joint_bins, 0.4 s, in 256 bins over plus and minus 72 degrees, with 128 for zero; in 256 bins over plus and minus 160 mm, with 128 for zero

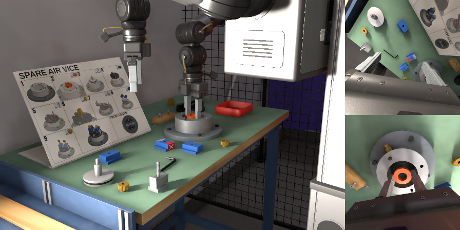R joints 87 15 -111 102 -69 -7 95, 469 -115 70, 0 -1 -100, -99 15 0, 44. L joints 112 25 -113 124 -68 10 -131, 436 176 229, 0 0 -100, 68 -73 0, 110. Torso joints 835. Base. Camera -353 855 427, 66 -70 -27, -73 -69 -2

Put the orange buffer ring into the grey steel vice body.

128 127 125 127 131 128 127 65 128 128 128 128 128 128 128 255 127 128 128 128
